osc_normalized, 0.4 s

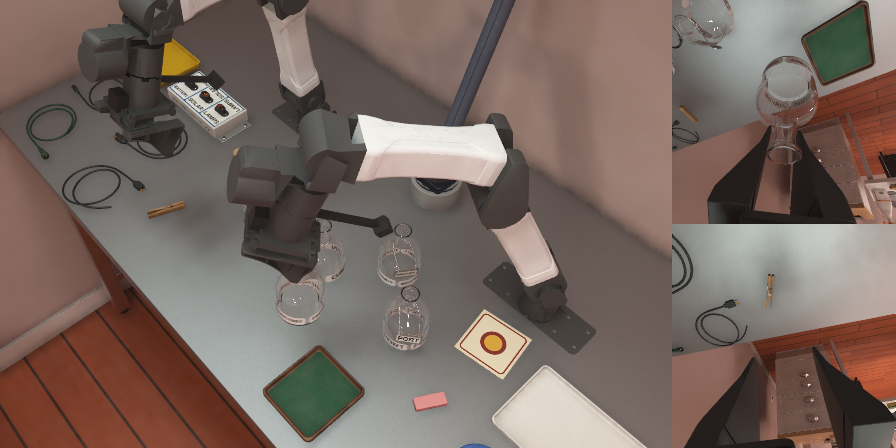R 402 -296 992, 34 0 -94, 0 100 1, 60. L 407 75 1013, 28 -23 -93, 67 75 1, 27. Camera 729 522 1819, -41 -46 -79, -74 67 0

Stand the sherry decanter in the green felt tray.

[0.000, 0.000, 0.000, 0.000, 0.000, 0.000, -0.60, 0.235, 0.386, -0.319, 0.025, 0.112, 0.120, 0.36]
